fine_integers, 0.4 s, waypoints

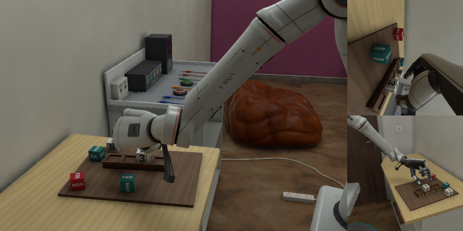R 679 9 90, 29 -78 -56, 95 32 5, 37, tips 21 26 177, 21 107 178, 9 61 101, -14 58 89, -31 56 80. Camera 165 786 562, 42 -82 -38, -89 -45 -2
67854,918,9004,13269,18042,-6468,3680,2106,2601,17673,2132,10690,17827,927,6133,10124,-1450,5793,8886,-3090,5600,7951

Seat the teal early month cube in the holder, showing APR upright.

81691,7815,11057,16239,17085,-7861,3750,2119,2538,17673,2136,10684,17825,927,6133,10524,-1442,5686,9381,-3031,5581,8461
